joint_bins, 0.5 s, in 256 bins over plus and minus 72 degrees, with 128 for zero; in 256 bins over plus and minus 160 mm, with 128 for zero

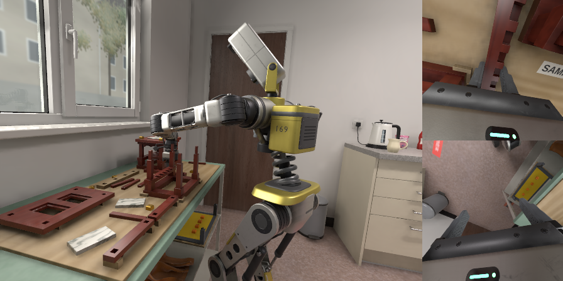R joints 100 87 -83 129 -78 104 -125, 300 -340 245, 0 0 -100, 20 98 0, 110. L joints 76 28 -93 69 81 -76 -101, 533 172 25, 0 0 -100, 59 -80 0, 33. Torso joints 380. Base. Camera -425 725 357, 74 -66 -13, -65 -75 5

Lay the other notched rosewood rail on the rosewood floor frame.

128 128 128 128 128 128 128 255 134 131 131 135 131 120 130 54 128 128 128 128
